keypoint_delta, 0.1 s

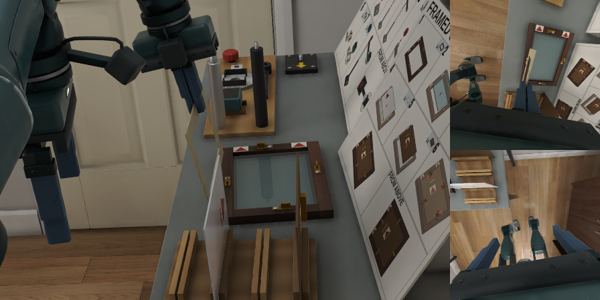R -190 362 612, 0 100 0, 11 0 -99, 110. L -84 449 994, 19 98 -2, 98 -19 -8, 1. Base. Camera 1415, -4 47 88, 100 9 0

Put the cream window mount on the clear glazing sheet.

R500500500 L507510528527489499537492498
